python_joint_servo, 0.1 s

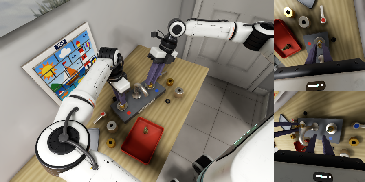R joints 94 21 -88 72 112 -73 -132, 542 5 108, -3 47 -88, 0 -88 -47, 25. L joints 108 27 -112 77 -71 82 142, 547 171 84, 0 0 -100, 99 13 0, 22. Torso joints 333. Base. Camera 174 281 660, 52 -28 -81, -54 -84 -6
right.servo_j([1.633, 0.373, -1.543, 1.257, 1.952, -1.280, -2.303])
right.gripper.move(0.025)
left.servo_j([1.892, 0.478, -1.951, 1.336, -1.237, 1.423, 2.484])
left.gripper.move(0.022)
torso.move(0.333)
base.move(0.000, 0.000, 0.000)

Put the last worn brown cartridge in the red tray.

right.servo_j([1.730, 0.201, -1.624, 1.066, 1.887, -1.452, -2.355])
left.servo_j([1.895, 0.476, -1.958, 1.335, -1.232, 1.418, 2.482])
torso.move(0.334)
